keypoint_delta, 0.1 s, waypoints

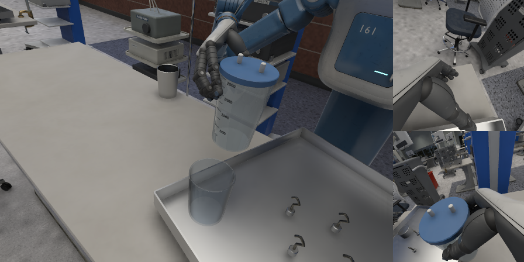R 129 260 588, 46 64 -62, -82 3 -57, 122, tips 20 -7 177, 29 140 179, 5 133 177, -18 134 172, -39 134 153. L 443 447 -72, -73 65 -22, -59 -43 69, 136, tips 21 15 175, 30 -148 177, 6 -149 178, -18 -150 173, -40 -147 146. Camera 547, 5 58 81, 100 -9 0

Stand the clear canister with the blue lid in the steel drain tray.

R576507445502499544567499515t501515503i500497501m501489500r500500500l500502499 L500500500501500500500500499
